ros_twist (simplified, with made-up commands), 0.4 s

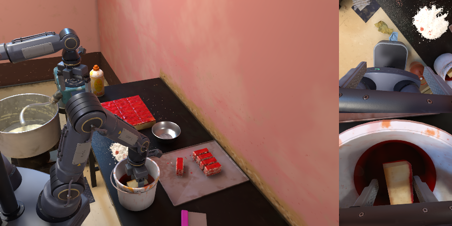R 251 -382 80, 0 -1 -100, -70 -71 0, 66. L 375 -43 362, 0 0 -100, 0 -100 0, 110. Camera -533 -733 1039, 78 24 -57, 34 -94 7

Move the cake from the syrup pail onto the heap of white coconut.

right_twist: {linear: {x: -0.002, y: 0.001, z: 0.109}, angular: {x: 0.03, y: 0.00, z: 0.00}}
right_gripper: {position: 0.066}
left_twist: {linear: {x: 0.000, y: 0.000, z: 0.000}, angular: {x: 0.00, y: 0.00, z: 0.00}}
left_gripper: {position: 0.110}
